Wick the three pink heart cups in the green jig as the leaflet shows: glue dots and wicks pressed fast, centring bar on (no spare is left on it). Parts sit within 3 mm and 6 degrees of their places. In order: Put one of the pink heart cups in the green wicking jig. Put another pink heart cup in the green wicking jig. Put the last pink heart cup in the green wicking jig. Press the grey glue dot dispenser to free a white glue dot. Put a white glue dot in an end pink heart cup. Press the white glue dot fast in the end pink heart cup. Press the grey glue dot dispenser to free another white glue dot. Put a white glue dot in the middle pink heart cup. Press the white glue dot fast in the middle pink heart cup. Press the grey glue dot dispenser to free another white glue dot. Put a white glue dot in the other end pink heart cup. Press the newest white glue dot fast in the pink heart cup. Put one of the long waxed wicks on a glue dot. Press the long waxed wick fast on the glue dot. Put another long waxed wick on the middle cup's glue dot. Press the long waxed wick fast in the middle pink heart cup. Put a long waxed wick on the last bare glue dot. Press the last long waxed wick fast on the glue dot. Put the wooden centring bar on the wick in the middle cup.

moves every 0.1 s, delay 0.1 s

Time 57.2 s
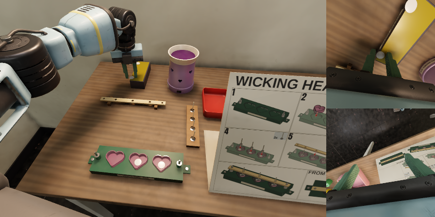C548 R608538243500600501404500526110e623502170 L466604386500600500599500514025e433544317 E516548

hold
hold
L500503500500500500492
hold
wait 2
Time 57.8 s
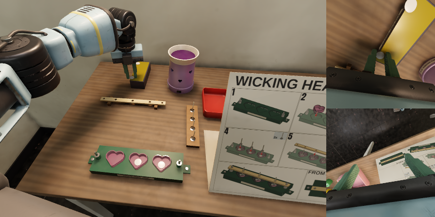C548 R608538243500600501404500526110e623502170 L466604386500600501599500514019e432544317 E516548

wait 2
L500495499
L500488496
L500486485500501500500
L500490474e464490496
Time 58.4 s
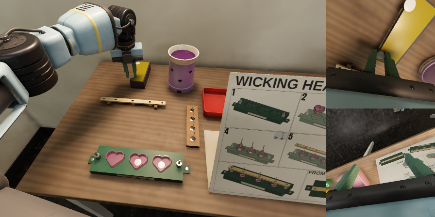C548 R608538243500600500404500526110e623502169 L466601385500600500599500514019e431542316 E516548

L499493467500502500500e460490493
L499496459500503500500
L499497452499503500500
L499498447499504500500
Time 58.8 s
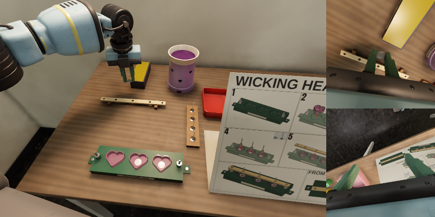C548 R608538243500600500404500526110e623502169 L466598371500600501599500511019e414539314 E516548

L500500443499505500500
L500501441499506500500
L499500441499506500500
L499500441499505499500e478496488
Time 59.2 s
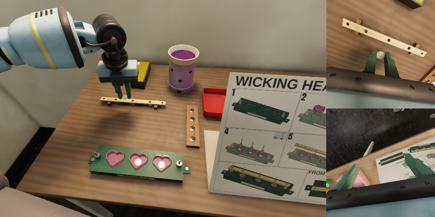C548 R608538243500600500404500526110e623502170 L466598347499600501600500504019e399538309 E516548

L500501441499505499500
L500502441499505500500
L499504441499505501500
L499506445499504500500
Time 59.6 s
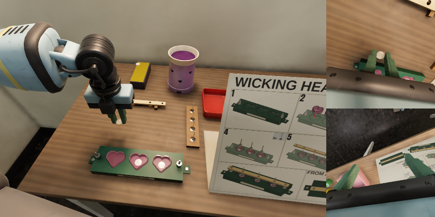C548 R608539243500600500404500526110e623502170 L465599318500600501600500495019e389539303 E516548

L499509451499503500500
L500510466499502500500e499502500
L500510482
L500508492499501500500
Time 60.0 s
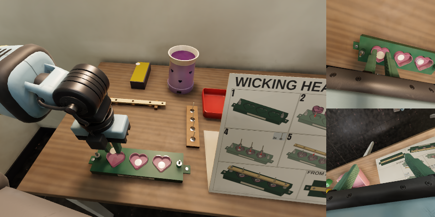C548 R608538243500600500404500526110e623502170 L465602300500600501600500491019e388540303 E516548

L500505498
hold
hold
hold
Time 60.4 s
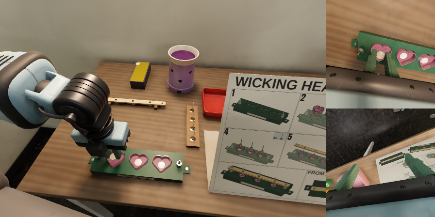C548 R608538243500600500404500526110e623502170 L465604299500600500600500490019e388541303 E516548

L500503500
L501505499
L501504499
L500502500500500500505
hold
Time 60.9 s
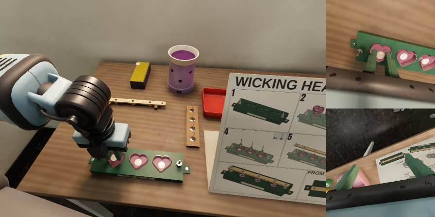C548 R608538243500600500404500526110e623502170 L465605299500600500600500490021e389542303 E516548

hold
hold
hold
L500500500500500500483
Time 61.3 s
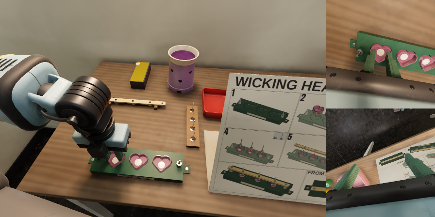C548 R608538243500600500404500526110e623502170 L465605299500600500600500490024e389542303 E516548

hold
hold
hold
hold
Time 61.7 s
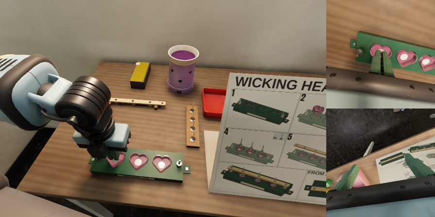C548 R608538243500600500404500526110e623502170 L465605299500600500600500490004e389542303 E516548

L500503500
L500506500
L500508500
L500509500
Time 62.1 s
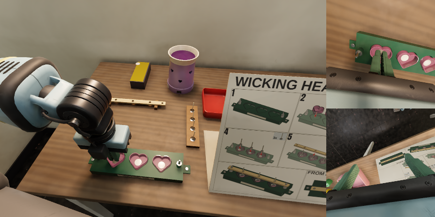C548 R608538243500600500404500526110e623502170 L465608299500600500600500490004e389543303 E516548

L500508500
L500506500
L500504500
hold
hold
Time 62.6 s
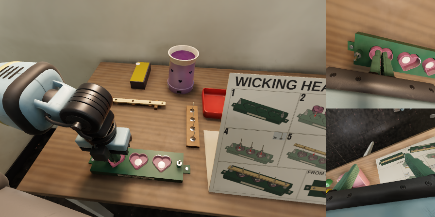C548 R608538243500600501404500526110e623502170 L465609299500600500600500490004e389544303 E516548

L500493500
L502481502
L510470511
L520466522500500500505e520481511
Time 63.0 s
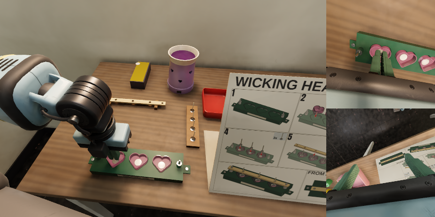C548 R608538243500600500404500526110e623502170 L467602301500600500600500491004e390541304 E516548

L534474532e532482517
L544484538500500500504
L551492537
L555498533500500500504
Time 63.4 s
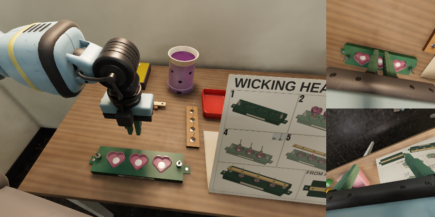C548 R608539243501600500404500526110e624502170 L485595316500600500600500490012e408536312 E516548

L558500527
L560501521
L559502515
L555504510e554499500
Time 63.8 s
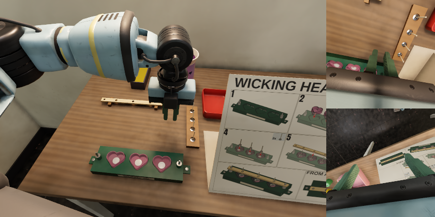C548 R608539243501600500404501526110e623502170 L510595326500600499600500491016e434537317 E516548

L541506505e541500498
L525506502
L511504501
hold
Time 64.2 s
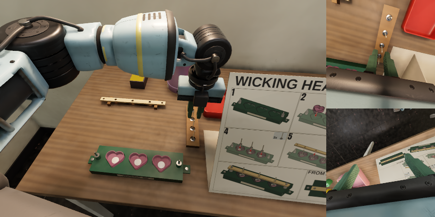C548 R608538243500600500404500526110e623502170 L523595327500600499600500490016e446536316 E516548

hold
hold
L501509498
L501517497
L501518498
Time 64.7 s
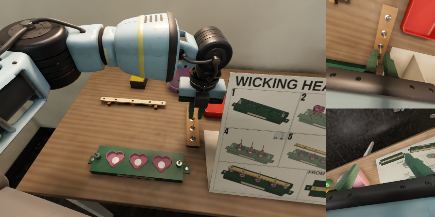C548 R608538243500600501404500526110e623502170 L523597327500600500600500491016e447537316 E516548

L500515500
L500512500
L500510500
L500506500
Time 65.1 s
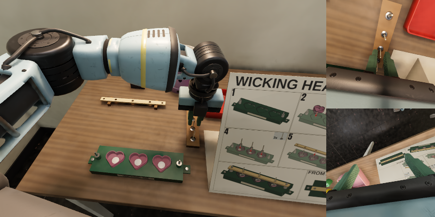C548 R608538243500600500404500526110e623502170 L523604326500600500600500490016e448542316 E516548

L500503500
hold
hold
L500500500500500500484
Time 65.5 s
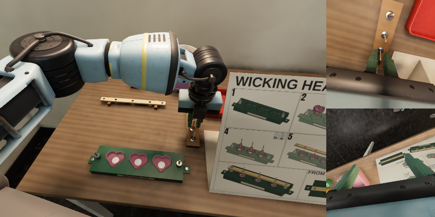C548 R608538243500600500404500526110e623502170 L523606326500600500600500490016e448542316 E516548

hold
hold
hold
hold
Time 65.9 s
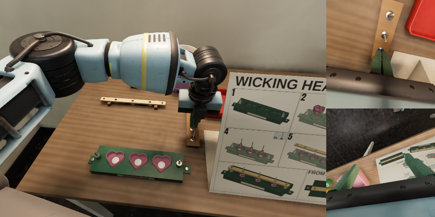C548 R608538243500600500404500526110e623502170 L523606326500600500600500490001e448542316 E516548

hold
L500492500
L497484501
L484478504
L469476507
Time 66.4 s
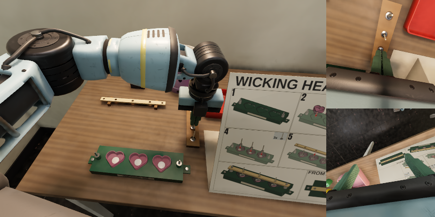C548 R608538243500600500404500526110e623502170 L522601327500600500600500490001e444539316 E516548

L455480507
L447487504
L443493498
L443496491
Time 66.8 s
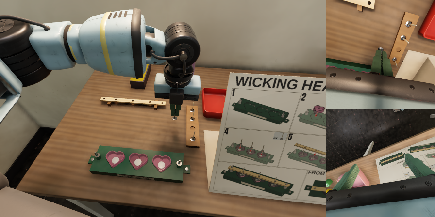C548 R608538243500600501404500526110e623502169 L505594329500600500600500491001e429536316 E516548

L446499481e445496487
L450501472
L456502464
L462503458
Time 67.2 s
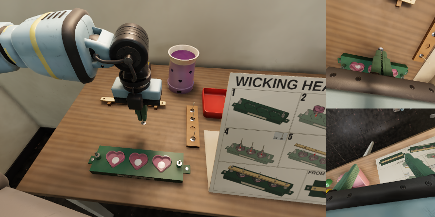C548 R608538243500600501404500526110e623502170 L479593319500600500600500491001e400536309 E516548

L469506456
L476508459
L485509470e487502492
L492508483
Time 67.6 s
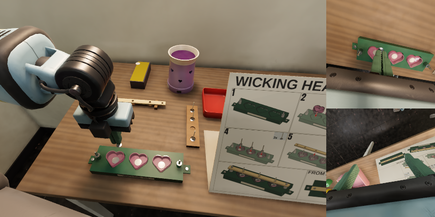C548 R608538243500600501404500526110e623502170 L466595301500600501600500490001e389537303 E516548

L497506492
L500504498
hold
hold
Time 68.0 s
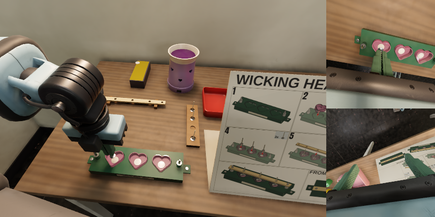C548 R608537242500600500404500526110e623501169 L465597298500600500600500490001e388537302 E516548

hold
L500506499
L500511499
L500511499
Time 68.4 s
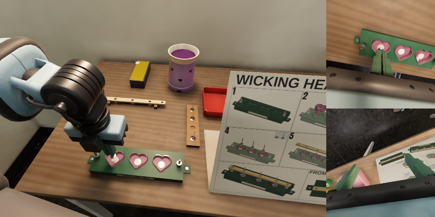C548 R608537242500600500404500526110e623501169 L465598298500600500600500491001e388537302 E516548

L500509500
L500506500
L500503500
L500501500
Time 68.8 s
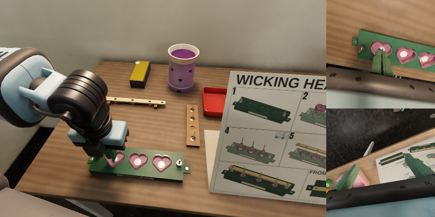C548 R608537242500600500404500526110e623501169 L465602298500600500600500491001e388540302 E516548

hold
hold
L500500500500501500510
L500500500500501500507
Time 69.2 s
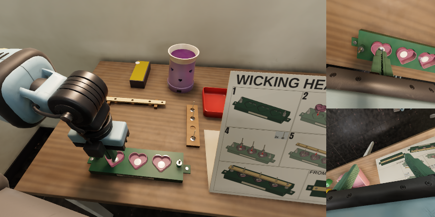C548 R608537242500600500404500526110e623501169 L465602298500600500599500490008e388540302 E516548

hold
hold
L500501501
L500503503
L500506504
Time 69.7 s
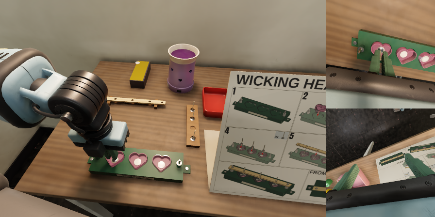C548 R608537242500600500404500526110e623501169 L465602298500600500599500490007e388540302 E516548

L500509502
L501509500
L501509500
L500508500
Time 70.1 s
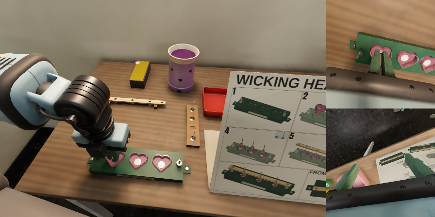C548 R608537242500600500404500526110e623501169 L465605299500600500599500490007e389541303 E516548

L500507500
L500505500
hold
hold
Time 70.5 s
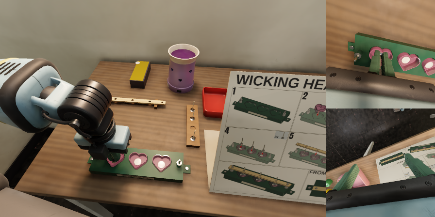C548 R608537242500600501404500526110e623501170 L465608299500600500599500490007e389543303 E516548

hold
L500494500
L500482500
L500468500e497481498
L501460500
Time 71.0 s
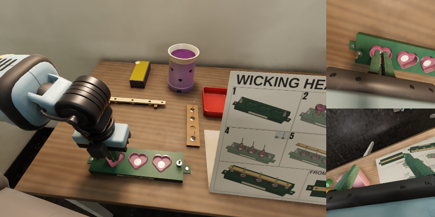C548 R608537242500600500404500526110e623501169 L465602299500600500599500490007e388539302 E516548

L509466505
L518478511500500500503
L532487521
L544492528
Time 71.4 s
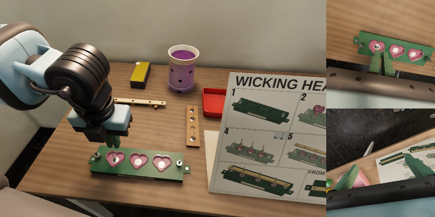C548 R608538243501600500404500526110e623502170 L471590303500600500599500490009e396534307 E516548

L550496530e550493521
L551499531500500500505
L551499532
L550499531
